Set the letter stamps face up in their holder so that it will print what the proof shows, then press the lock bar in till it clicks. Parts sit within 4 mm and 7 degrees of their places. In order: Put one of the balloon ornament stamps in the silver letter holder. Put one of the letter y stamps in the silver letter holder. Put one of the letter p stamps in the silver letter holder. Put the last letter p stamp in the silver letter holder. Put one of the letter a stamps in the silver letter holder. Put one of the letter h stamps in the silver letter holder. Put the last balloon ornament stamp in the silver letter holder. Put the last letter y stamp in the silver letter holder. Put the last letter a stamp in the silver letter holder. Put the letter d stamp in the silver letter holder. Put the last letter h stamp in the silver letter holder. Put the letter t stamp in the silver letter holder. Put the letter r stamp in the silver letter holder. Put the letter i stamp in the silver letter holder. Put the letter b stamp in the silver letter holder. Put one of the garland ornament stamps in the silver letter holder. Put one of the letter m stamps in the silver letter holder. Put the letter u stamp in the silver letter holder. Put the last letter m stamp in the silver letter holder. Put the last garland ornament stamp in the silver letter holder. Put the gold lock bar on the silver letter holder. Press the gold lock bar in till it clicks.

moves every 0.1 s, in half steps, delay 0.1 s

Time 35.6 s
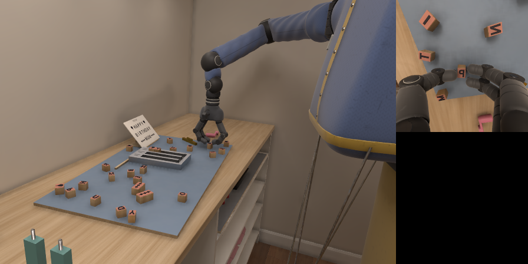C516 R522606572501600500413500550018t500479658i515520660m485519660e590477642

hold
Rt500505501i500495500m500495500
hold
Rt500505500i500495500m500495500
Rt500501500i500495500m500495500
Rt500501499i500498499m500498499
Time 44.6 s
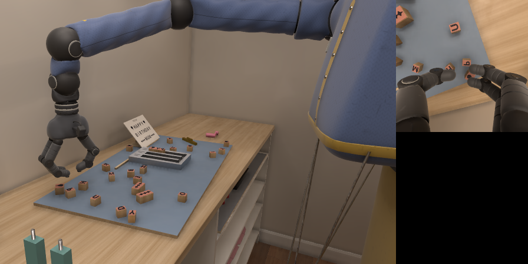C516 R415595452501600500428501430024t500476659i515522660m485522661e485472526

R500506500501500503500
hold
hold
hold
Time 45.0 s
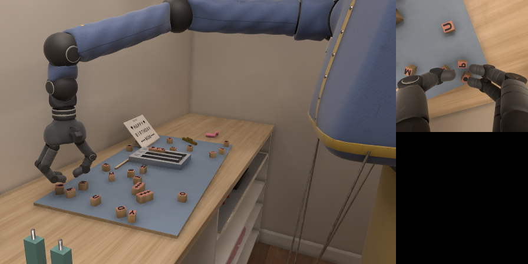C516 R414597450500600500428500431024t500476659i515522660m485522661e485474524

hold
hold
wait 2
R502506496
R502516496500498500500
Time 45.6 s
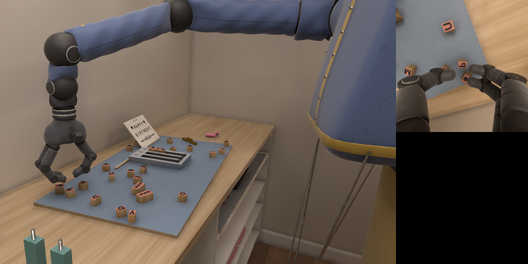C516 R414597450500600500428500431024t500476659i515522660m485522661e485474525

R502524496
R500526496
R501524494
R502520496
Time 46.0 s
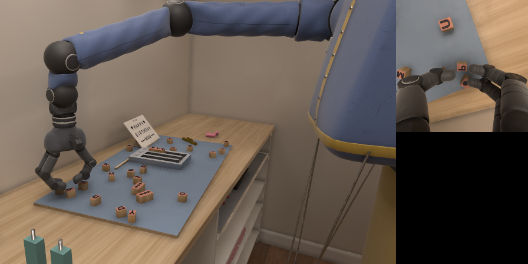C516 R414603450500600500429500430024t500476659i515522660m485522661e485478524

R504512497
R503506499
hold
R501498498
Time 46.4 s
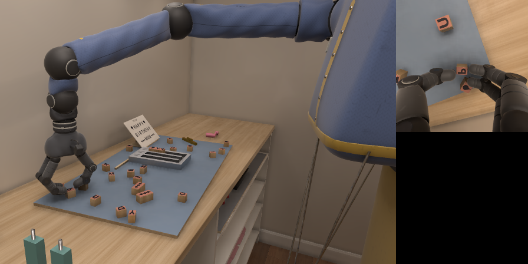C516 R414606450500600500429500430024t500476659i515522660m485522661e485480523

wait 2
Rt500504500i500495500m500495500
Rt500505500m500494500
Ri500495500
Rt500500499i500499499m500499499
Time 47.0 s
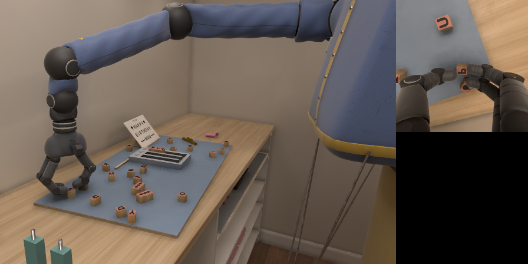C516 R414606450500600500429500430016t500480659i515519661m485518661e485480523

Rt500501498i500498498m500499498
Rt500502498i500497498m500498498
hold
R501488498t500503499
